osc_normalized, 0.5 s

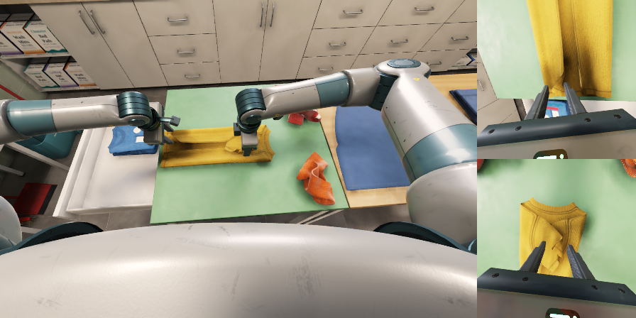R 482 -28 858, 15 1 -99, -99 -6 -15, 56. L 527 272 858, 32 2 -95, -95 -5 -32, 40. Base. Head 0 63. Camera 118 1 1468, 45 0 -89, 0 -100 0

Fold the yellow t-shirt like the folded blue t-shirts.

[-0.057, -0.001, -0.030, -0.005, 0.171, -0.001, 0.13, -0.099, -0.007, -0.023, -0.019, 0.253, -0.001, 0.38, 0.000, 0.000, 0.000, 0.000, 0.000]
